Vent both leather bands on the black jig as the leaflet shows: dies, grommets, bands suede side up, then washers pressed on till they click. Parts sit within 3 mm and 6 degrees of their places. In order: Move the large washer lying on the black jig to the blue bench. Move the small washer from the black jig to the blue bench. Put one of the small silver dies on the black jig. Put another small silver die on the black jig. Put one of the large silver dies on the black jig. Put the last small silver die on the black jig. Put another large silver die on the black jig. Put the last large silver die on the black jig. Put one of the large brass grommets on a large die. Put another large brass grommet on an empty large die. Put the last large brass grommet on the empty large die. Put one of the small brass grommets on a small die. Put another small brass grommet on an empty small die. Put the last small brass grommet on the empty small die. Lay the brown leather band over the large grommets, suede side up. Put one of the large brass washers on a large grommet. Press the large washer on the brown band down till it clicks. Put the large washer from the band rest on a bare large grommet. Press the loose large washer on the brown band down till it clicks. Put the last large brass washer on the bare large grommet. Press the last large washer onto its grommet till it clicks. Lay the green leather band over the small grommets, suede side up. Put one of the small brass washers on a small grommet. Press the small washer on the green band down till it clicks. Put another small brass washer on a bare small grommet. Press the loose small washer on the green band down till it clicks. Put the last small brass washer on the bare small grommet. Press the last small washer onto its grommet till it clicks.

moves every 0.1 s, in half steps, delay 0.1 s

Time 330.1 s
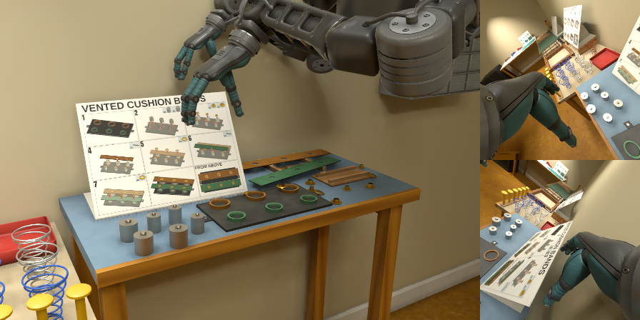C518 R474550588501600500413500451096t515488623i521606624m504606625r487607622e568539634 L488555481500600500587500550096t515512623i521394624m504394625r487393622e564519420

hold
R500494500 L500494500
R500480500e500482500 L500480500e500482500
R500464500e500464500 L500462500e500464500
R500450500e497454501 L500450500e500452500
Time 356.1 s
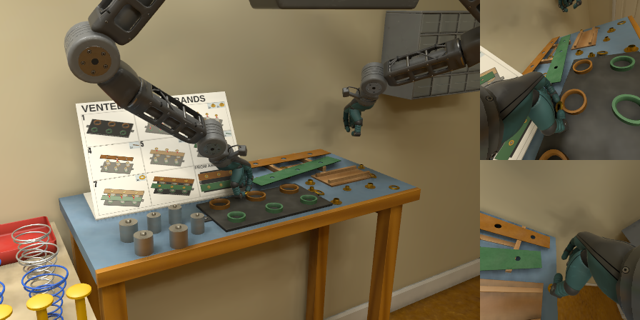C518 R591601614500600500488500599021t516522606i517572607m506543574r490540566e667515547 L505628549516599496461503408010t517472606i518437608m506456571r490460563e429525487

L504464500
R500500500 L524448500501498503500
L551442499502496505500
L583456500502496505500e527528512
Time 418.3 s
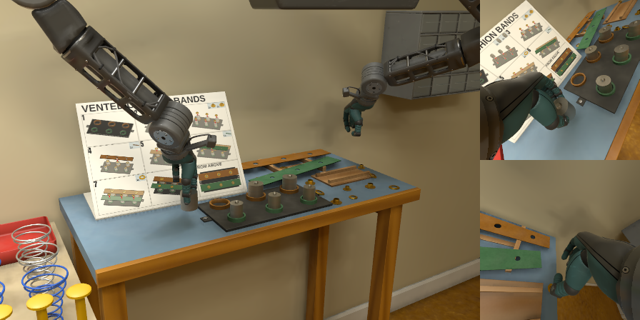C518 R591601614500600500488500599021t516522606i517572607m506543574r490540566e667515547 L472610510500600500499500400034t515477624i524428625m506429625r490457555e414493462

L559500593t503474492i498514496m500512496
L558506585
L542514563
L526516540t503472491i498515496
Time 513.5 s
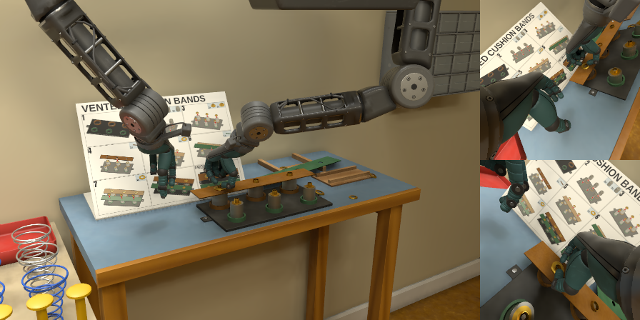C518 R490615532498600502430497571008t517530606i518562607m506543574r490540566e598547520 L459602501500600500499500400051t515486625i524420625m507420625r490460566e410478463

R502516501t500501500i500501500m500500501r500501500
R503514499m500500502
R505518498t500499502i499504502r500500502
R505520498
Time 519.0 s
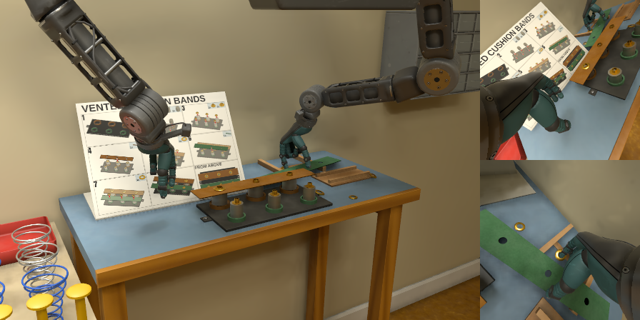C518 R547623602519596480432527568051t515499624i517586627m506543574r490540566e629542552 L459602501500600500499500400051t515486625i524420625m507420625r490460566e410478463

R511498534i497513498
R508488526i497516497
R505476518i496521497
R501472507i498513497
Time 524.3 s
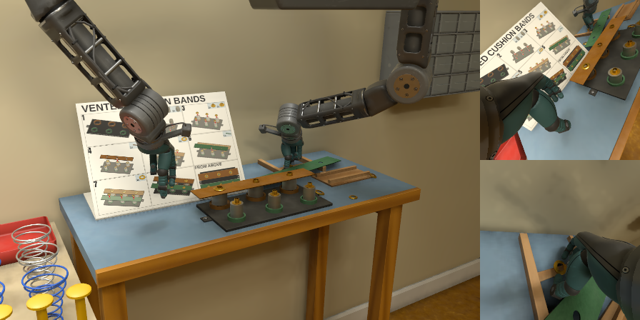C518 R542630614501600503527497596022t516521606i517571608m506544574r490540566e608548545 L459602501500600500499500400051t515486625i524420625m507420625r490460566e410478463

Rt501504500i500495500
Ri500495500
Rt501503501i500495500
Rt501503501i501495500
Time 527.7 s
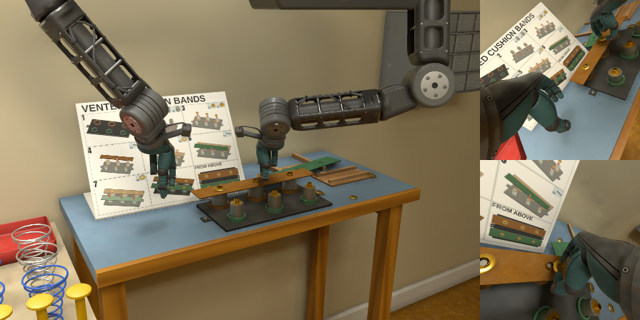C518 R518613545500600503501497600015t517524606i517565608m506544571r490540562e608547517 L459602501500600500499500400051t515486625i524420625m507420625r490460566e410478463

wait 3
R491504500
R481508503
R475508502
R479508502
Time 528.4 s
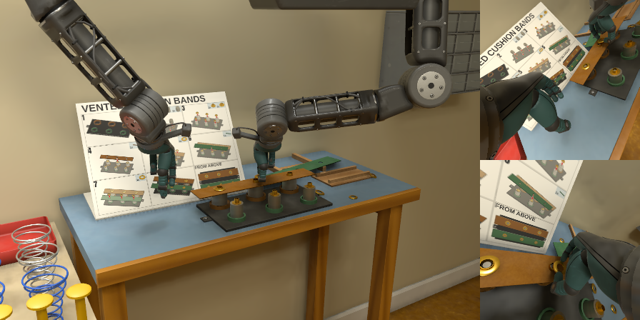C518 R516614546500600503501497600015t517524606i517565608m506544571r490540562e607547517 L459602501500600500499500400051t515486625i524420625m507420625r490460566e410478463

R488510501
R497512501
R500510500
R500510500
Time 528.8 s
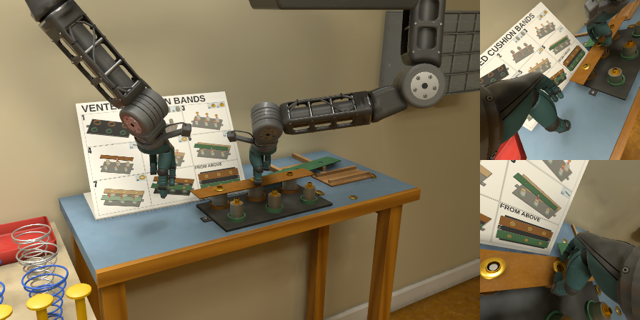C518 R514616545500600503501497600015t517524606i517565608m506544571r490540562e603547517 L459602501500600500499500400051t515486625i524420625m507420625r490460566e410478463

hold
hold
hold
Ri500498500
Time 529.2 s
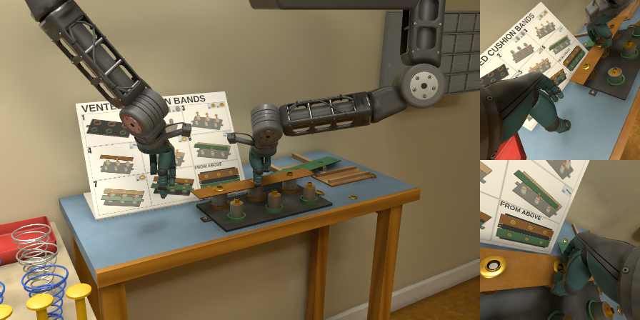C518 R514617546500600503501497600015t517524606i517565608m506544571r490540562e603547517 L459602501500600500499500400051t515486625i524420625m507420625r490460566e410478463

Ri500499500
Rt500499500i500501500
Rt500496501i500503500
Rt499496500i499504500
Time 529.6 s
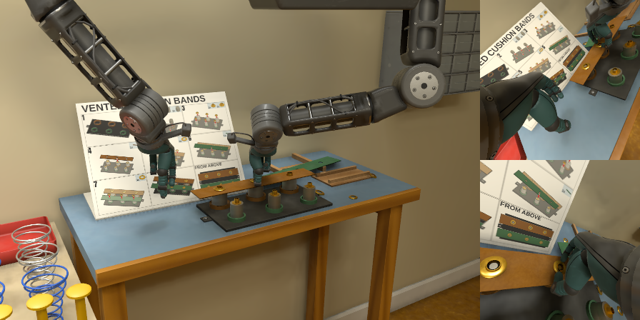C518 R514617546500600503501497600016t517524606i517566608m506544571r490540562e603547517 L459602501500600500499500400051t515486625i524420625m507420625r490460566e410478463

Ri499505500
Rt500499500
hold
R500498500
R501492498
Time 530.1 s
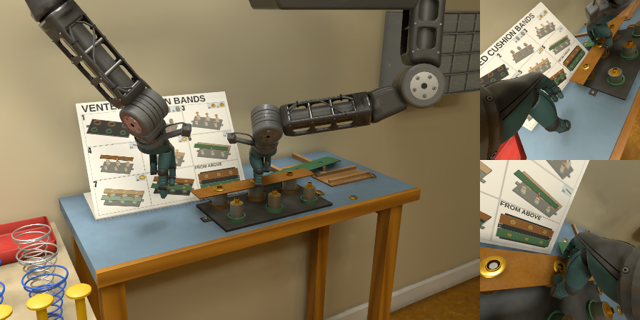C518 R514617546500600503501497600022t516521606i517571608m506544571r490540562e603547517 L459602501500600500499500400051t515486625i524420625m507420625r490460566e410478463

R502486496t500501500m500500501r500500501
R501488498m500500502r500500502
Rm500500503r500500503
R500498500
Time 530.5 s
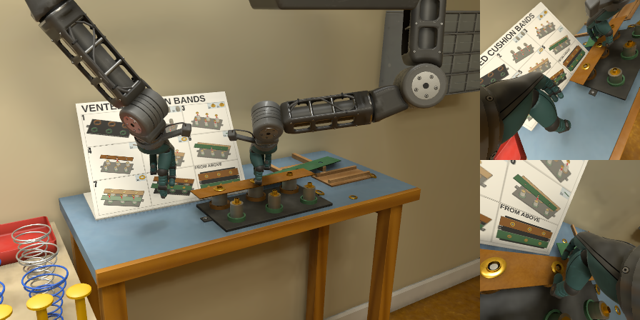C518 R514615545500600503501497600021t516521606i517571608m506544572r490540563e604547517 L459602501500600500499500400051t515486625i524420625m507420625r490460566e410478463

Rt501505500i501495500
Rm500500501r500500501
Ri501495500
Rt500502500i500496500
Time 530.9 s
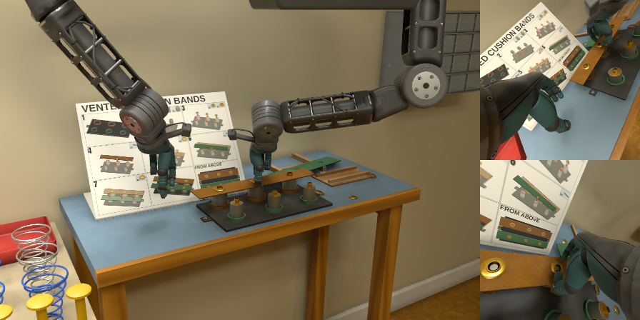C518 R514615545500600503501497600014t517526606i518567608m506544574r490540566e604547516 L459602501500600500499500400051t515486625i524420625m507420625r490460566e410478463

Rt500502500
Rt500502500
Rt500502500
Rt500501499i500497499m500500499r500500499
R500502500t500502500i500499500m499500500r499500500
R500508500t501502499i501497499m500500499r500500499
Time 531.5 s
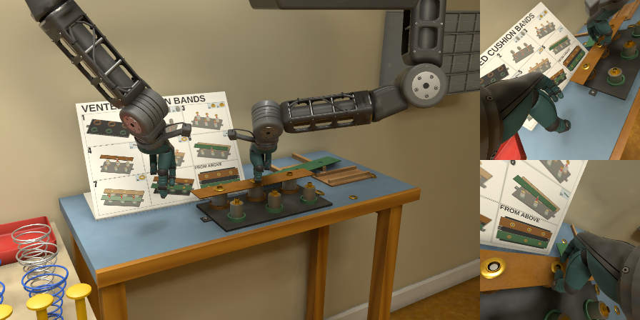C518 R514615545500600503501497600009t517529606i518563608m506544574r490540566e604547516 L459602501500600500499500400051t515486625i524420625m507420625r490460566e410478463

R500514500t501501500i500501500m500500501r500500501
R500514500
R499514497
R502516496t500499501
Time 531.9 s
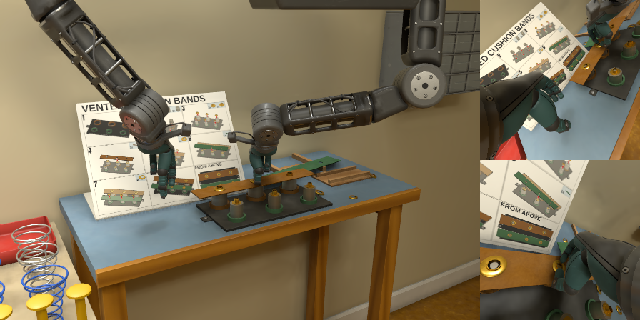C518 R514616545500600503501497600006t518531605i518562607m506543574r490540566e603547517 L459602501500600500499500400051t515486625i524420625m507420625r490460566e410478463

R502520496501500498500t500499502i499502502
hold
Rt501498503
Rt501501502i500499501m500500499r500500499
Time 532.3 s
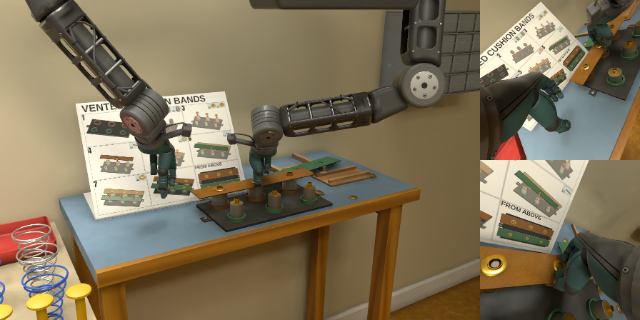C518 R514617545500600504502496600006t517532604i518563606m506543574r490540566e603547516 L459602502500600500499500400051t515486625i524420625m507420625r490460566e410479463

Rt501504501i500496500m500500497r500500497
Rt502505500i501495499m500500498
R503510499t501502501i500497500r500500499
R503500497t501495503i500503501m500500501r500500501
R503484497500498500500t500491503i499509502m500500502r500500502
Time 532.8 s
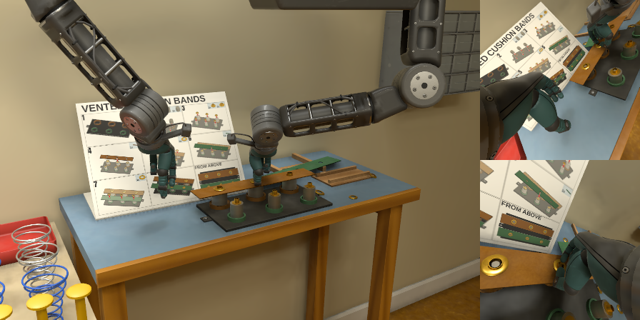C518 R514617545500600504501496600004t517534604i518562606m506543572r490540564e603547516 L459602502500600500499500400051t515486625i524420625m507420625r490460566e410479463

R509466500499498502500t500489502
R534452507499494506500e556498508
R563450515502490510500e596494517
R593466522501488512500e625484525
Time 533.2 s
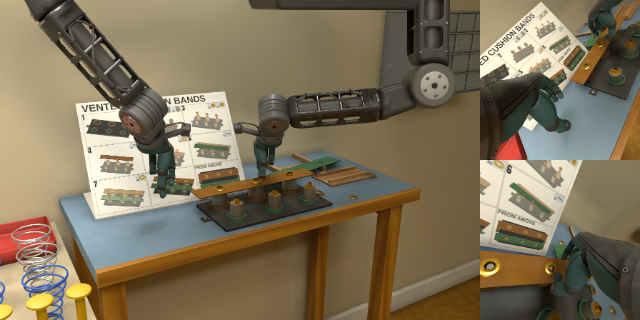C518 R518609545497600503498497600019t517523606i517571608m506543574r490540566e608547516 L459602501500600500499500400051t515486625i524420625m507420625r490460566e410478463

R607484524501488513500e635470530
R613496527502486516500e640456539
R615502528502486514500e633444545
R613512527502486514500e621434548
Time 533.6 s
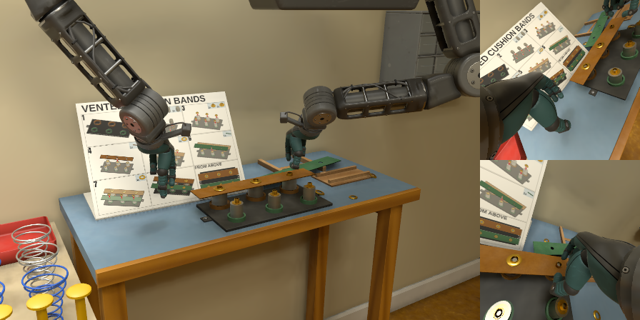C518 R540606551486599504489494599020t517522606i517571608m506543574r490540566e635541523 L459602501500600500499500400051t515486625i524420625m507420625r490460566e410478463

R607526526502488514500e604432547
R589554521500488515500
R565576516501488513500
R535574509501490512500
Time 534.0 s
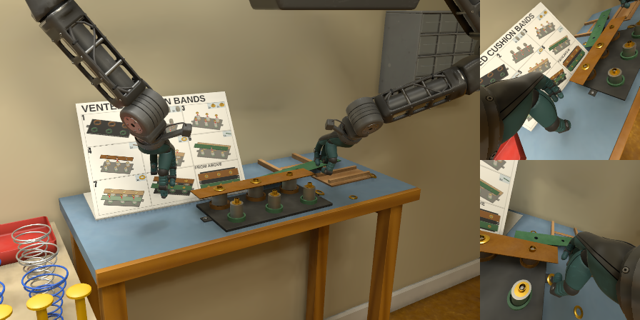C518 R559613556475597503481492598020t517522606i517571608m506543574r490540566e657528533 L459602502500600500499500400051t515486625i524420625m507420625r490460566e410478463

R516554503501492507500
R504530500500496504500
R500512500
hold
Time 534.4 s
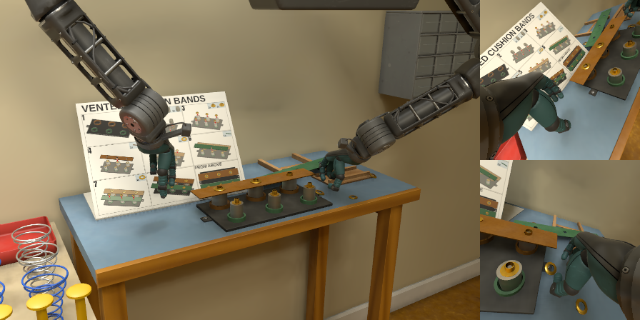C518 R562623557470595503477490597020t517522606i517571608m506543574r490540566e657528534 L459602501500600500499500400051t515486625i524420625m507420625r490460566e410478463

hold
hold
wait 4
R490512502
R483520503
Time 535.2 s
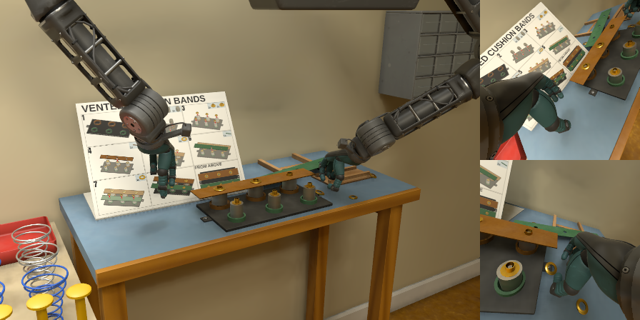C518 R562623557470596503477490597020t517522606i517571608m506543574r490540566e657528534 L459602501500600500499500400051t515486625i524420625m507420625r490460566e410478463

R479524502
R484522502
R488520501
R493516501
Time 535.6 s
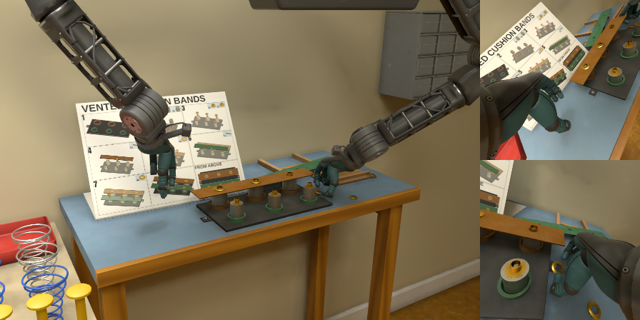C518 R558629558470595503477490597020t517522606i517571608m506543574r490540566e652532533 L459602501500600500499500400051t515486625i524420625m507420625r490460566e410478463

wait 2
R500502500
Rt500505500i500495500
hold
Ri500495500
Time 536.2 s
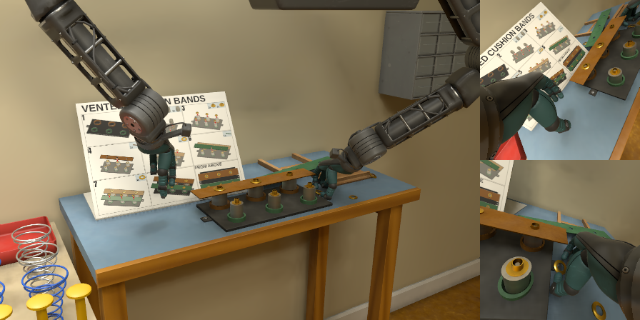C518 R558630557470596503477490597018t517523606i517570608m506543574r490540566e651532532 L459602501500600500499500400051t515486625i524420625m507420625r490460566e410478463

Rt499498500i500499500
Rt499499500i500499499m500500499r500500499
Rt500499500m500500497r500500498
Rt500501500r500500497
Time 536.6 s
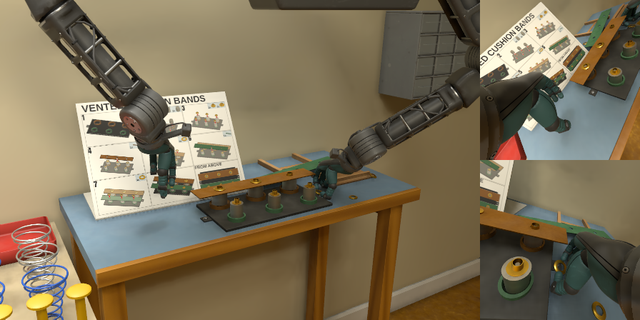C518 R558630558470596503477490597015t517525606i517567608m506543574r490540566e651532532 L459602502500600500499500400051t515486625i524420625m507420625r490460566e410478463

Ri500499500m500500498
Rm500500499
Rm500500499
R500490500i500498500
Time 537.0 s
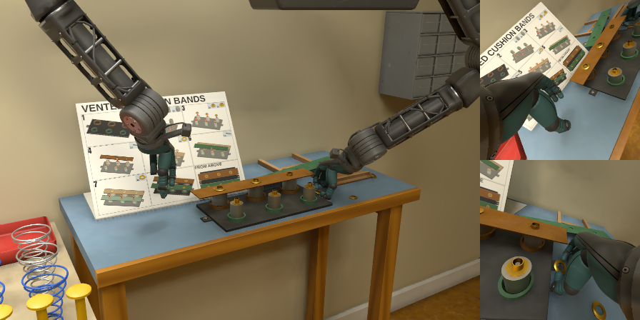C518 R558630557471596503477490597015t517525606i517567607m506544571r490540563e651532532 L459602501500600500499500400051t515486625i524420625m507420625r490460566e410478463

R500472500501500498500e511490509
R514452502501500494500t500501500
R539438507499500487500i500498499
R533436510500500480500
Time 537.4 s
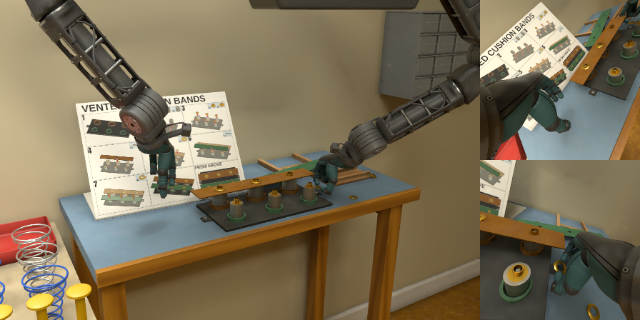C518 R560623558473596503477491597014t517526606i517566608m506543570r490540563e657528535 L459602501500600500499500400051t515486625i524420625m507420625r490460566e410478463

R489442515502500477500
R435458512502500477500
R401478510500500476500e416568493
R400492508500500480500e404568494
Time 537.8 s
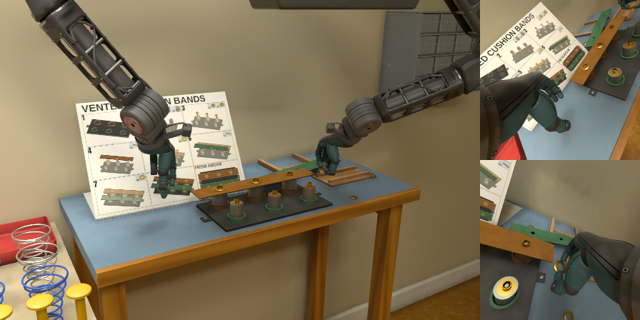C518 R558613560487599503475493597014t517526606i517566608m506543570r490540563e655530535 L459602502500600500499500400051t515486625i524420625m507420625r490460566e410478463

R421498506500500485500e417550495
R453500501500500491500
R479500502
R495500502501500498500
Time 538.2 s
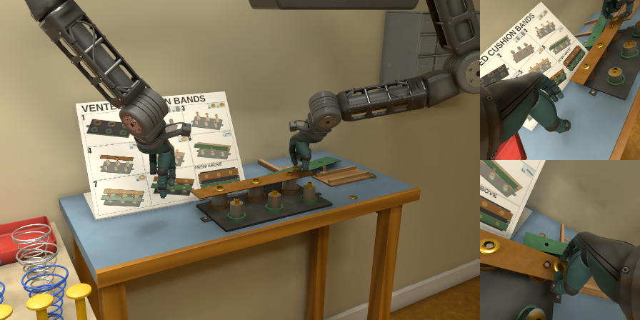C518 R542612561499600503475497597014t517526606i517566608m506543570r490540563e638540533 L459602501500600500499500400051t515486625i524420625m507420625r490460566e410478463

hold
hold
hold
R500500500
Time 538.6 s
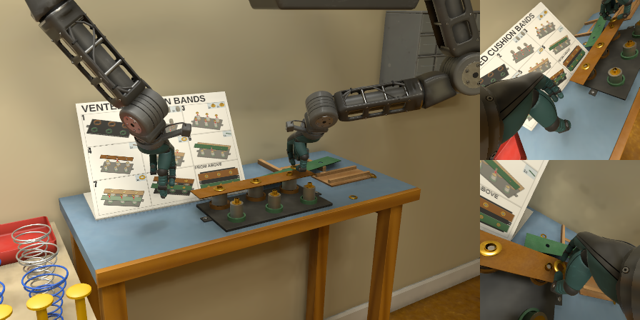C518 R542612561499600503475497597014t517526606i517566608m506543570r490540563e637541533 L459602501500600500499500400051t515486625i524420625m507420625r490460566e410478463

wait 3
R491504496
R481508494
R477508492
R481508494
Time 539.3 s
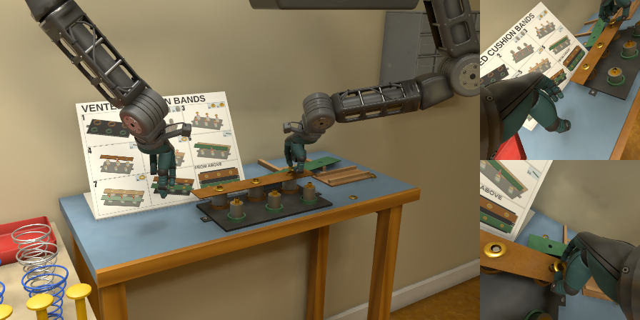C518 R539613560499600503475497597014t517526606i517566608m506543570r490540563e636542533 L459602501500600500499500400051t515486625i524420625m507420625r490460566e410478463

R491510496
R496512498
R500510500
R500508500
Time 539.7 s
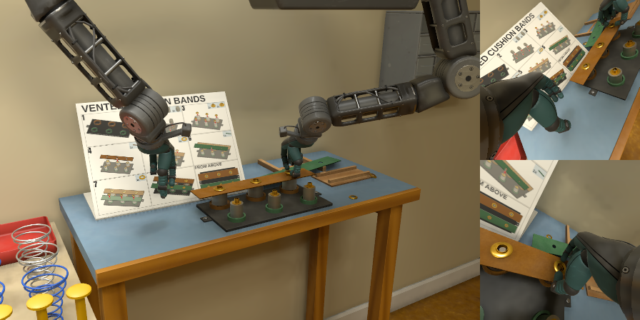C518 R537615559499600503475497597014t517526606i517566608m506543570r490540563e633543532 L459602501500600500499500400051t515486625i524420625m507420625r490460566e410478463

R500506500
hold
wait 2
Ri500499500
Rt501500500i500499500
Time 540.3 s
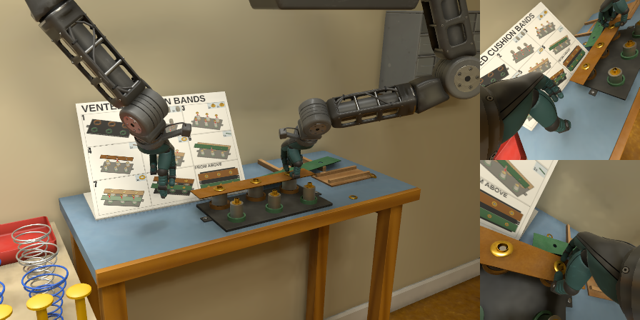C518 R537616559499600503475497597014t517526606i517566608m506543570r490540563e632543532 L459602501500600500499500400051t515486625i524420625m507420625r490460566e410478463

Rt500498500i500502500
Rt499495500i499504500
Rt499496500
Rt500499500i500503500m500500502r500500502
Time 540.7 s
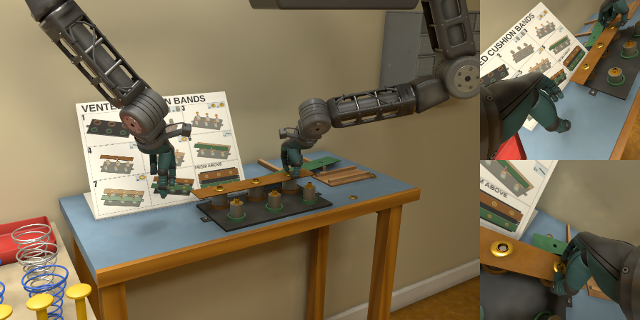C518 R537616559499600503475497597019t517522606i517569608m506543570r490540563e633543532 L459602501500600500499500400051t515486625i524420625m507420625r490460566e410478463

Rm500500503
Rr500500502
R502496501m500500502r500500502
R502490501
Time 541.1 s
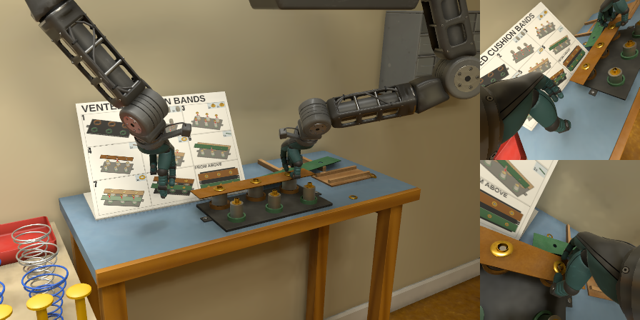C518 R537616559499600503475497597020t517522606i517571608m506543573r490540565e633543532 L459602501500600500499500400051t515486625i524420625m507420625r490460566e410478463

R502488501t500505500i500495500
hold
Ri500495500
Rt500502500i500496500
